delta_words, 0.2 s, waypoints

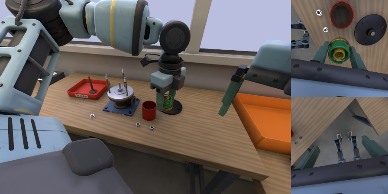R 196 151 128, 0 100 0, 70 0 -71, 110. L 70 255 319, 0 100 0, 71 0 70, 52. Camera 358, 0 58 81, 100 0 0

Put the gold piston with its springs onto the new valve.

R near 1 tipaway 0 L left 30 up 36 away 19 cw 1 close 10
